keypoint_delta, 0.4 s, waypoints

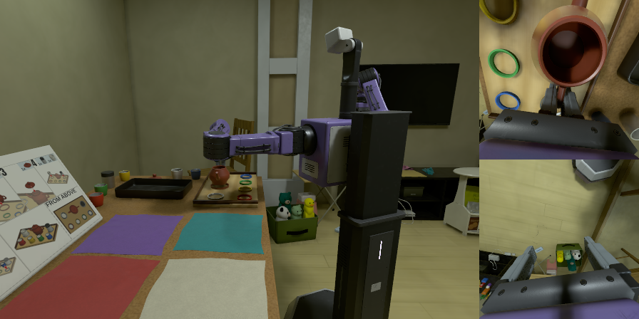R 739 151 1654, 0 100 0, -94 0 -35, 94. L -92 345 1240, 0 100 0, -100 0 5, 13. Base. Camera 410, 0 22 98, 100 1 0

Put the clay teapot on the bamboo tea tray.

R500500500 L501515501513500497487500498 B500500500
